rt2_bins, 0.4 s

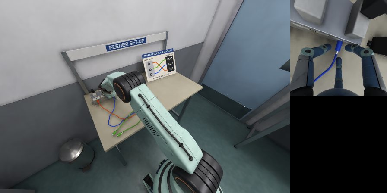R 723 38 48, 46 -18 -87, -18 -98 11, 41, tips 0 -30 147, 23 15 147, -25 15 147. Base. Camera 38 163 681, 57 -41 -71, -58 -81 0

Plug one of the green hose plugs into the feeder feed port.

0 111 129 144 123 127 133 172 128 130 128 128 128 128 132 127 128 128 128 128
